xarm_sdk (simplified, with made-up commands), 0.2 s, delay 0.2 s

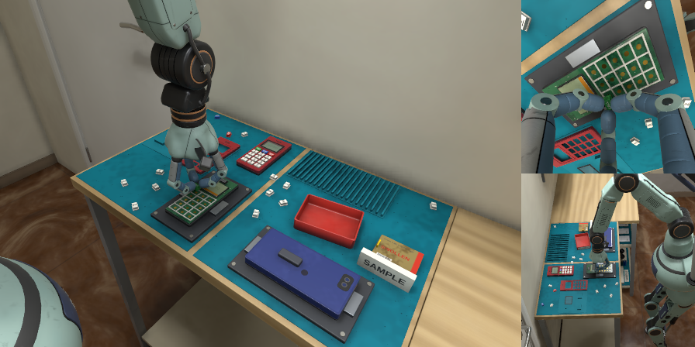R 389 17 37, 1 1 -100, -50 86 0, 9, tips 0 -14 133, 10 6 133, -10 6 132. Base. Camera 34 -376 471, 66 44 -61, 58 -81 4
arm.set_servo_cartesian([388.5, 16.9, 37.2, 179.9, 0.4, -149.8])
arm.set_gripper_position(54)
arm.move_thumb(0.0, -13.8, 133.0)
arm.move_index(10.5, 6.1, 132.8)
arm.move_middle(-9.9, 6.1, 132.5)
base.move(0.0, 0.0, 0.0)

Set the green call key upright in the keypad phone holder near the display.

arm.set_servo_cartesian([387.8, 17.6, 31.2, 179.9, 0.4, -147.7])
arm.set_gripper_position(0)
arm.move_thumb(0.0, -6.4, 128.3)
arm.move_index(1.5, -0.9, 125.8)
arm.move_middle(-2.0, 0.5, 126.4)
base.move(-0.1, 0.2, 0.0)
